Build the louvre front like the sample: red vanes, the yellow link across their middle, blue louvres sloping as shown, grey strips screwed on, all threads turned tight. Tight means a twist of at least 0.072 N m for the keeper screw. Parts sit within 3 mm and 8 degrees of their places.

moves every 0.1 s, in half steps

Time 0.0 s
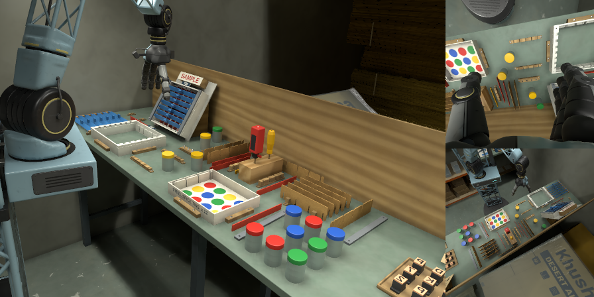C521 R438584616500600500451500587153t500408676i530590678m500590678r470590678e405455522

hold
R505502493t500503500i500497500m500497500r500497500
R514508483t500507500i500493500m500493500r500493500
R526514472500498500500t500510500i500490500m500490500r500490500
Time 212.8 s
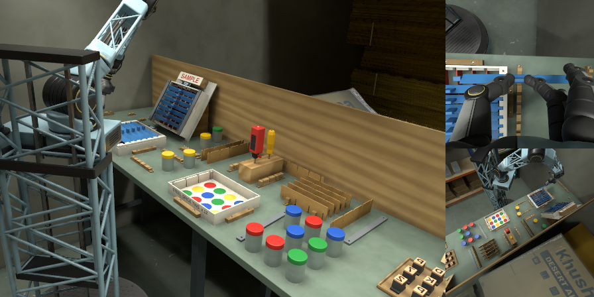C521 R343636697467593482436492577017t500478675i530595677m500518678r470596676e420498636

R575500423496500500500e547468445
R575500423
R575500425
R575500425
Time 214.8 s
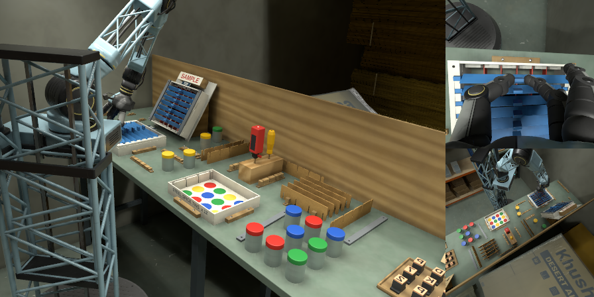C521 R373645666463592484437488577017t500478675i530595677m500518678r470595676e441492616

R502506498496500498500
R500506500493500495500
R498508502
R498508502498500496500
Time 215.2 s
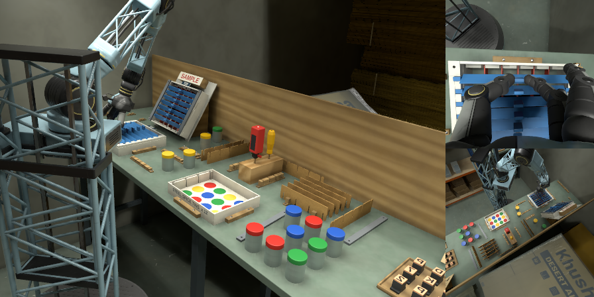C521 R373647666465592482437492577017t500478675i530595677m500518678r470595676e439493618

hold
hold
hold
hold
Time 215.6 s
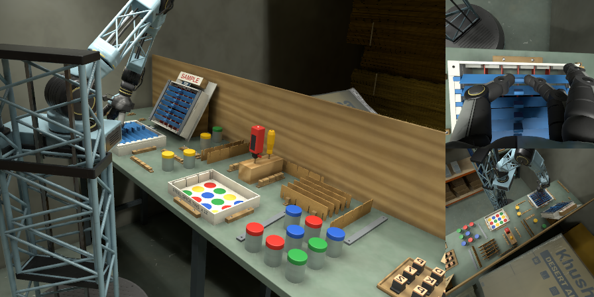C521 R373647666466592481437492577017t500478675i530595677m500518678r470595676e438493619

hold
Rt500507498m500489496
Rt500502499m500496499
Rt500499500m500501500
hold
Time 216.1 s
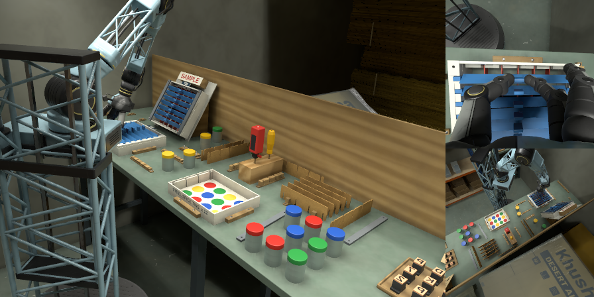C521 R373647666466592481437492577020t500477676i530595677m500520678r470595676e438493619

Rt500499500m500501500
Rt500499500
Rt500497500m500503500
Rt500494500i500510495m500506500r500510495
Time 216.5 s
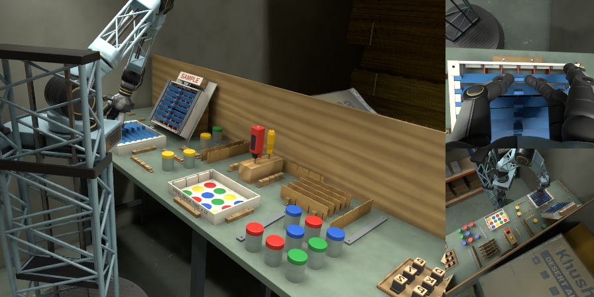C521 R373647666466592481437492577023t500475676i530595676m500522678r470596676e438493619

Rt500496500i500517491m500505500r500519489
Rt500498500i500519489r500520488
Ri500516489r500518488
Ri500513490r500512491
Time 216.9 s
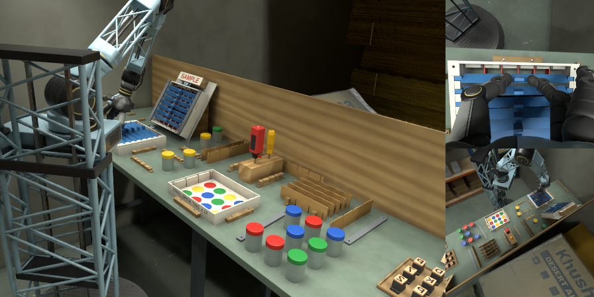C521 R373647666466592481437492577031t500472676i530616664m500526679r470619662e438493619

R500498500i500510492r500508494
R500488500i500507494
R500476498r500502498
R500460496502500496500r500501499
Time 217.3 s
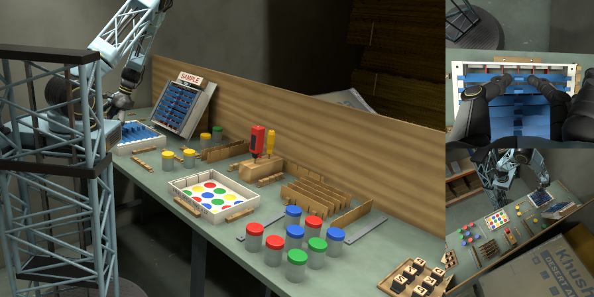C521 R373644666466592481437493577031t500472676i530624657m500526679r470622659e438491618

R498450496505500489500
R495454492510500481500r500503497
R495462488514498475500
R497466486516498472500
